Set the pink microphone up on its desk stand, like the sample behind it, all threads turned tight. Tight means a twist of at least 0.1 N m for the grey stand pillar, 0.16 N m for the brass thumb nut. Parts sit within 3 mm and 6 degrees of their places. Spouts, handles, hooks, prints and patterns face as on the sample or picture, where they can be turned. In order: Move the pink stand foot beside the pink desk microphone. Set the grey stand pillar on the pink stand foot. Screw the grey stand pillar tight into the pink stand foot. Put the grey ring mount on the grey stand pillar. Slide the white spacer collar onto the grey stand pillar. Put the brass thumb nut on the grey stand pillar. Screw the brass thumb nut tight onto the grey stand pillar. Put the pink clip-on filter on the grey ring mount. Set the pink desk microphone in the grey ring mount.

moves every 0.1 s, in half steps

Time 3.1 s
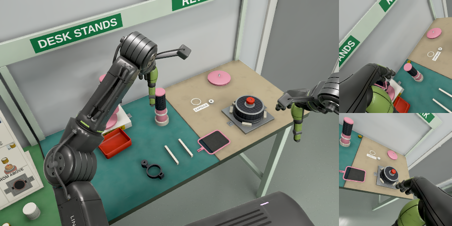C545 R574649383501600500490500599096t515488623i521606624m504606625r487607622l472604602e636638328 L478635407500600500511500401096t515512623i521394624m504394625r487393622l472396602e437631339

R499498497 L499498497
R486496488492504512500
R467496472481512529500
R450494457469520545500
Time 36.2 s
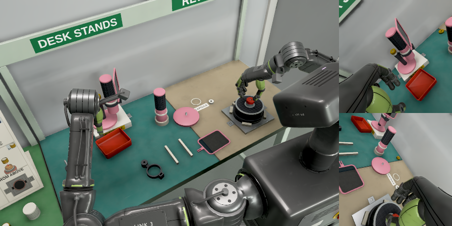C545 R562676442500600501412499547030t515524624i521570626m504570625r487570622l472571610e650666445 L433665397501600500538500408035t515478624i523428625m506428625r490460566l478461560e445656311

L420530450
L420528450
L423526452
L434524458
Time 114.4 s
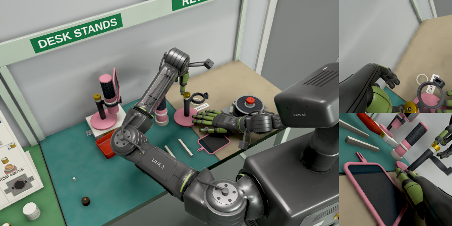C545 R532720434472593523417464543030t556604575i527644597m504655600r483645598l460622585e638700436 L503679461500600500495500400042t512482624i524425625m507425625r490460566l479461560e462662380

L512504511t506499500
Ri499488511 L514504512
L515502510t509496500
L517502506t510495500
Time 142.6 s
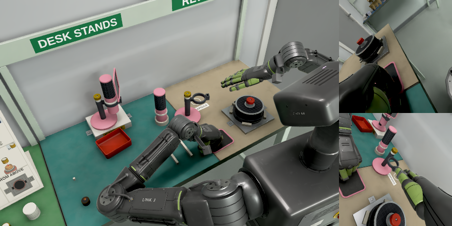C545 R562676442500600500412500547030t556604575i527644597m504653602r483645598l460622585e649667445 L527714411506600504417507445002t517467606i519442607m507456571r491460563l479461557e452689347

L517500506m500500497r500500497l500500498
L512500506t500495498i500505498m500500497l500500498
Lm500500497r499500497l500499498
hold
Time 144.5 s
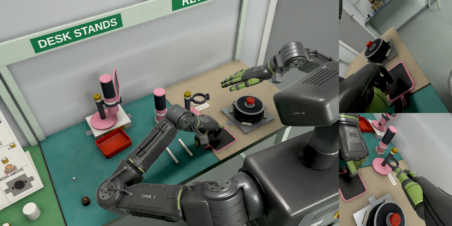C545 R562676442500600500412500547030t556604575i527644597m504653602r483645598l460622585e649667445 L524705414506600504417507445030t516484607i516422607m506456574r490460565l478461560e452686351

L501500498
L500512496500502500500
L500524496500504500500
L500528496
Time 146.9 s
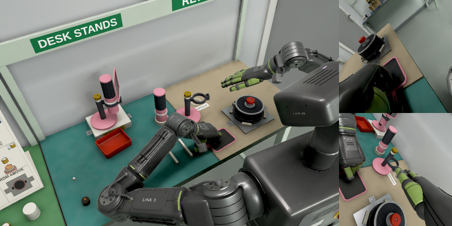C545 R562676442500600500412500547030t556604575i527644597m504653602r483645598l460622585e649667445 L524714413506600504416507447021t516479606i517429607m507456572r490460564l479461558e452689347

Lt500495499i501507499m500500497r500500497
Lm500500497r500500497l501500498
Rt511492504i500495505m500498502r500498501 Lm500500497l500500498
Rt523467520i499484515m501487511r500480515l500494506 Li501507498m500500497r500500497l500500498
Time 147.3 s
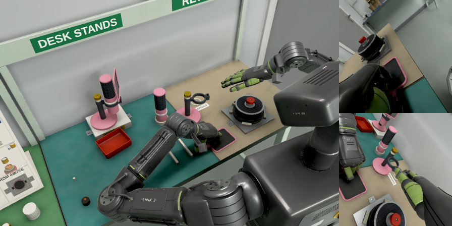C545 R562676441500600500412500547031t560600577i527641600m504652603r483643599l460622585e649667445 L524714413506600504416507447020t516479606i517429607m506456568r490460561l479460555e452689347

Rt514437538i498474522m502474519r503429519l506458520
Rt481414546i498473520m502461520r507402486l515424502 Lm500500497r500499497l500499498
Rt442412532m501465513r507421457l517427473
Rt445442514i499485507r505463449l507456460
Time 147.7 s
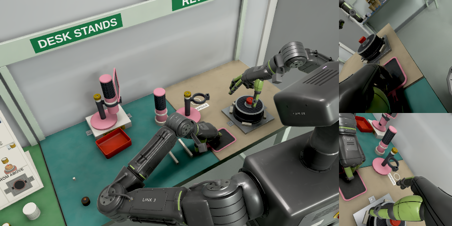C545 R562676441500600500412500547089t540507626i525612622m506611625r490543583l472542581e649667445 L524714413506600504416507447020t516479606i517429607m506456565r490459558l478460553e452689347

Rt464468499l505488471 Lm500499498r500499498l500499498
Rt486489497l504499491
R498496499499498502500t495505500i500491502m500494500l502500495 L501504498
R490490497501490507500t498514501i500484501m500488500 L501496498r499498499
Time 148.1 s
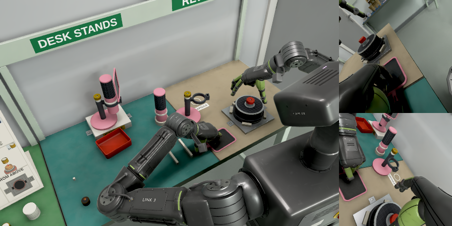C545 R562676442499600500411499546095t515492624i524601625m506603625r490540566l478539562e649667445 L524714413506600504416507447021t516478606i517429607m506455563r490459556l478459551e452689347

R479482494504480515500 L501488498
R467472490504468522500i500489500m500488500 L501478498
R457464487506458528500t500506500i500488500m500488500l500500499 L501472498
R452460489506454532500t500504499i500487500m500488500 L501466498
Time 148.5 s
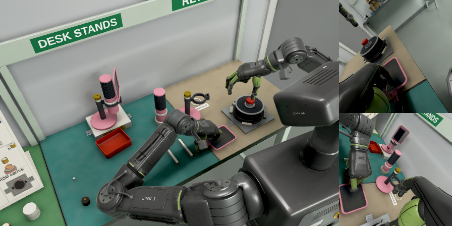C545 R553670440481598501404482521065t516506626i524584626m506588626r490540566l479539560e647670445 L524709413506600504416507447021t517478607i517430608m506455563r490457556l478459551e452688349

R450458488505452534500t499501498i500488500m500488500 L496456500501500498500
R447458489504452536500t499508499i500488500m501488500 L478448500509498487500
R445458488501452534500t500509500i500489500m501488500 L460446500519496471500
R441456488495452533500t500510500i500495500m500489500 L445440497527496460500
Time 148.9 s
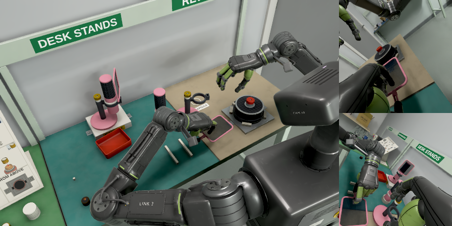C545 R540660437458590491411457485043t515513625i524569626m507573626r490540566l479539560e640677445 L519698414520597513419524447021t517478607i517430608m506455563r490457556l478459551e449685342

R440454490490450533500t500511500i500496500m500494500 L437436500530496455500e485484396
R439456492487450534500t500511500i500499500m500496500 L436438502531494455500
R439460492487454534500t500501500i500497500 L440442503531494455500
R444472487491462527500t501506499i499495499m500495499r500500499l500501499 L449450503529494461500
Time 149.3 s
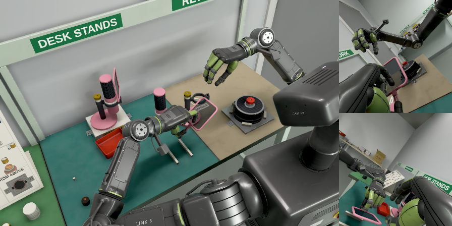C545 R526650434446577466433436462030t515521625i524567625m507568626r490540566l479539560e621681446 L506685415549580535435560453021t517479607i517430608m506455563r490457556l478459551e447683322

R450486484494470521500t500503499i500498499m500498499r500501500l501500500 L458456503526494466500
R463502481496482512500t501512498i499496499m500495498r500500498l500500499 L470468501520496474500
R477514484t500502500i500503500m500502500r500500501l500500501 L480478499513498482500
R491512491i500503501 L491488500507500490500
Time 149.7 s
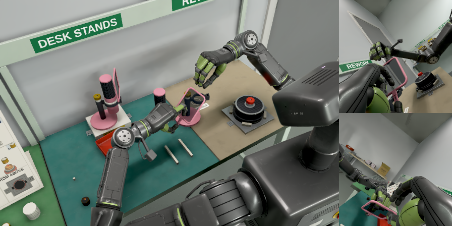C545 R518651431445572458442431456021t516529624i523565625m507565624r490540565l478539559e609683443 L500678416560565547448576461021t517479607i517430608m506455563r490457556l478459551e450688317

R500504496t499497501
L504498500
hold
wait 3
R504496500 L504498500
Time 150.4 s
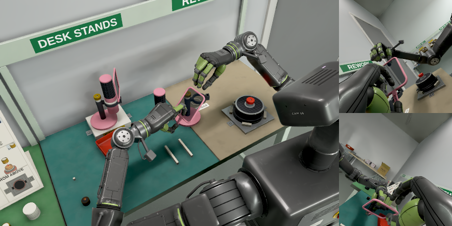C545 R518651431445572458442431456026t515526624i524567626m507567625r490540566l478539560e609684443 L500678416561564547449577461021t517479607i517430608m506455563r490457556l478459551e450689317

hold
hold
hold
R496506487504496502500
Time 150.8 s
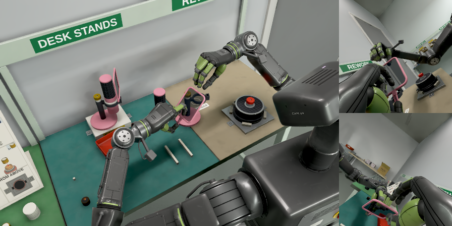C545 R518651431445572458443431456026t515526624i524567626m507567625r490540566l478539560e609684443 L501678416561564547449577461021t517479607i517430608m506455563r490457556l478459551e450689317

R489514477505494503500t500506500i500494500m500496500
R487518478504494502500
R488516485502498501500i500494500m500496500
R493510492t500505500i500494500m500496500
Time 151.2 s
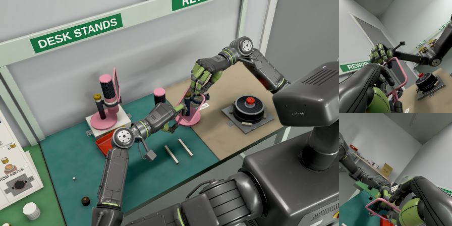C545 R515655427446573458445432453015t515532624i524561626m506563625r490540566l478539560e607686442 L501678416561564547449577461021t517479607i517430608m506455563r490457556l478459551e450689317

Rt500504500i500494500m500496501
Rt500504500i500494500m500496500
Rt500504500i500494500m500495500
Rt500504500i500494500m500494500
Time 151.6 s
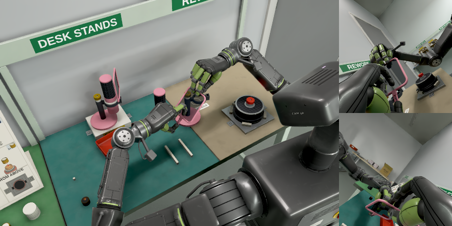C545 R515656426446573458445432453005t515537625i524555626m507558625r490540566l478539560e607686442 L501678416561564547449577461021t516478607i517430608m506455563r490457556l478459551e450689317

Rt500504500i500498499
Rt500500499m500495500
Rt500505498i499495498m500498498r500500499l501500499 L503496499
Rt501511496i498492498m499497497r500500497l501500498 Lt500496499i501505498
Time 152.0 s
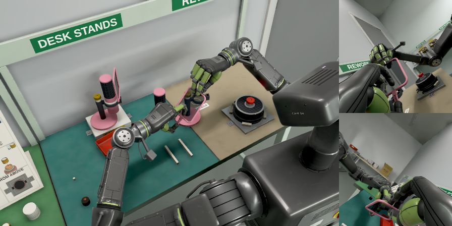C545 R515655426446573459445432453002t515536624i524553626m507555625r490540566l479539560e607686442 L501678416561564547449577461021t517478607i517429608m506455563r490457556l478459551e450689317

Rt501516495i498490497m499495497l501500497 Lt500499499i500502499
Rt502516495m499494497r500500497 Lt500501500i500499500
Rr500500497l501500497 Lt500504500i500497500
R504498500r500500497 L501496498t499506501i500494500
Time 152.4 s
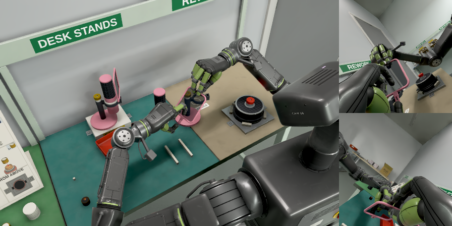C545 R515656427446573458445432453001t514538624i525552626m506555625r490540562l479539556e607686442 L501678416561564547449577461024t517480607i517428608m506455563r490457556l478459551e450689317

R512494511502504496500r500500497l500500498 L492486489i499493500m500501505r500502504l500501502
R521488524505508491500r500500497l500500498 L481474484499500502500m500502507r500501504l501502505
R523480534513518479500 L475466492495500506500t500501500m500502508r500502507l500501504
R520476541519528467500r500501497l500501498 L471460508490498511500m500500506
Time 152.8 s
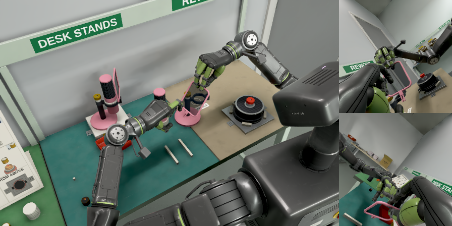C545 R519653433451581469433442455001t514538624i525552626m506555625r491540559l479539554e610681444 L496672415559567545447574459030t516484607i516422608m506457571r490459561l478460555e449685316

R513476540519528467500 L476460526487498518500m500499504r500500504l500500502
R510480534514524471500 L482464540482498522500r500500502
R509482531513522475500r499501499l500501498 L486466546481496524500r500500502
R511482532512524472500 L485462553479496528500m500500501r500500502l501500502
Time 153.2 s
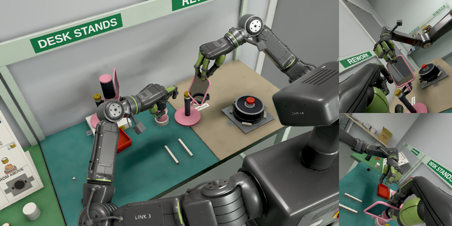C545 R521650442466593486414463464001t514538624i525552626m506555625r490541557l479541552e612666448 L490666424546581536437558449030t516485607i516422608m506456573r490459564l478460557e446679329

R511480532511526465500 L481456560475496532500r500500502
R510480534510526462500r500501499l500501499 L480454566473496536500
R508482533509526464500 L481454569469494538500l500500501
R508484529506524470500 L482454567469494538500l500501501
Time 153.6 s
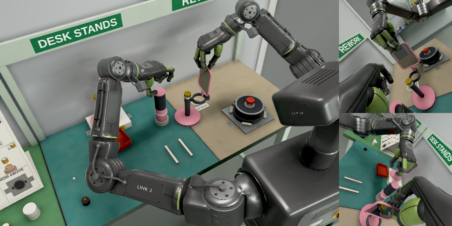C545 R523647450491600497402490482001t514538624i525552626m506555625r490542556l478542551e609651447 L484657438521596517427527437030t516485607i516422608m506456574r490459566l478460559e449666356

R508486520505518476500 L485458557473496536500
R505490512505512485500 L488466546478496529500
R503494504504506493500 L492474534484496523500
L495482522490498515500
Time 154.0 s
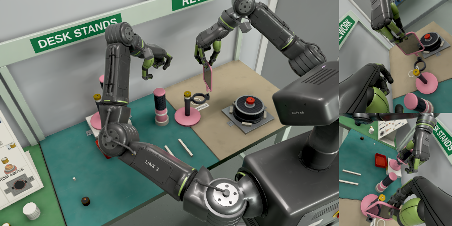C545 R524646453500600500401500490001t514538624i525552626m506555625r490542556l478542551e606644446 L481651447501600501426502433030t516485607i516422608m506456574r490459566l478461560e457650373

hold
L502496501499500502500
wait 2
Li500500501
Lt501503506i500495508m499500508
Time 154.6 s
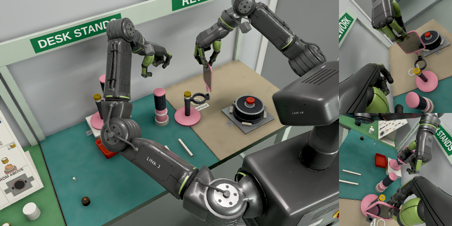C545 R524646453500600500401500490001t514538624i525552626m506555625r490542556l478542551e606644446 L480651447500600500426500432030t516485607i516422608m506456574r490459566l478461560e459647375

R503498499 Lt503511514i502485516m499492529
Lt501520516i504477515m499465547
Rt504515495i497491497r500501500 Lt499523510i505479507m501440541
Lt499516503i504492501m501453523
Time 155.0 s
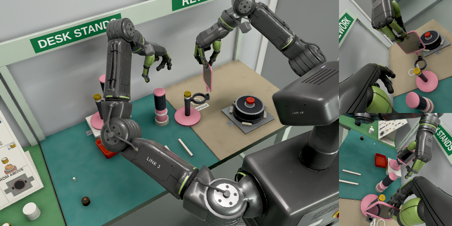C545 R524646453500600500401500490001t515538624i525552626m506555625r490542556l478542551e606644446 L480651447500600500426500432076t517503624i519398625m506427621r490459566l478461560e459648375

Lt498507499i504497499m501470503
Lt498503499i503498500m500487500
hold
hold
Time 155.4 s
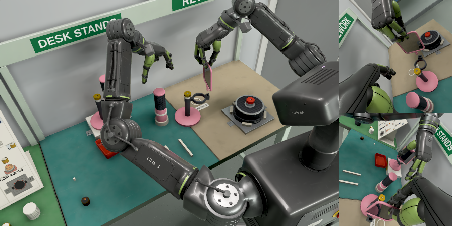C545 R524646453500600500401500490001t515538624i524552626m506555625r490543556l478542550e606644446 L480651447500600500426500432096t515511623i523394624m506395626r490459566l478461560e459648375

Lt500501500m500499500
hold
R504498500499502502500 L503502499t500487501i500511501m500508499
R507502499501508503500 L502516501t500488501i500512501m500512499
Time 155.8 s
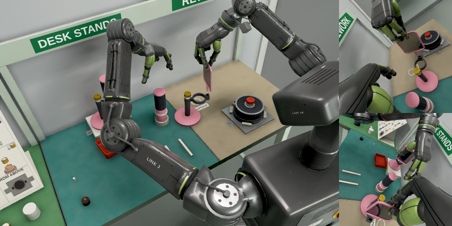C545 R524646453500600500400500491001t515538624i524552626m506555625r490543556l478542550e606644446 L480652447500600500426500432094t515508624i523400625m506398625r490459566l478461560e459648375

R512506499502514505500e528506507 L502532501t500486501i500514501m500511500
R514508498502518505500e529508508 L502542501i500511500m500513501
R514506498500516504500 L503542499t500489500i500512500m500513500
R508508497501510503500 L503536499t500496499i500503500m500507500
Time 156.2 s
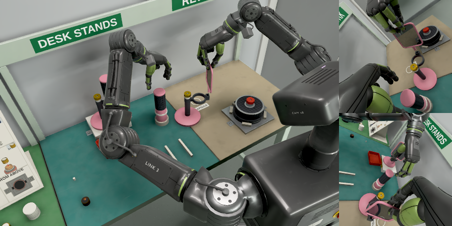C545 R526648453496600501400496502001t515538624i524552626m506555625r490543556l478542550e612646447 L480661448500600500426500432063t515493626i523415626m506414625r490459566l478461560e457653373

R504508500501506503500 L503526499t500505499i500501500m500501500r500500499l501500499
R502504501 Lt500501499i500502500m500503500r500501500l501500500
R503500499 L503500499
Lt500493499
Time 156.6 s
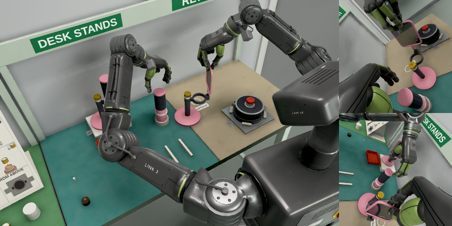C545 R526649453495600501400495504001t515538624i524552626m506555625r490543556l478542550e613647448 L480664448500600500426500433061t515493624i523417626m506417625r490460566l479461559e457656372

Lt500499500i500503500m500503500
Lt500498500i500501500m500501500
R503498499498500499500 Lt500497500i500501500m500502500
R504498497496496500500 Lt500491500i500503500m500503500r500499498l500499499
R504498497495496502500 Lt500498500i500501500m501500500r500499500l500499500
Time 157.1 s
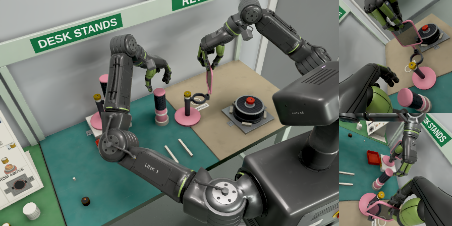C545 R526649452496600500400496503001t515538624i524552626m506555625r490543556l478542550e613647448 L480664448500600500426500432054t515489624i523419626m506420625r490460566l479461559e457656372

R503500499497498501500 Lt500499500i500499500m500498500
Lt500502500r500500501l500500501
hold
hold
R500502500
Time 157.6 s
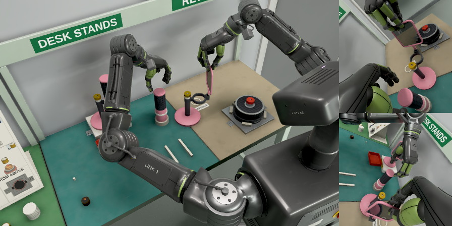C545 R526649452495600498400495502001t515538624i524552626m506555625r490543556l478542550e613648448 L480664448500600500426500432054t515488624i523419626m506418625r490459566l478461560e457656372

R499506502
R499508502
R500508500
hold
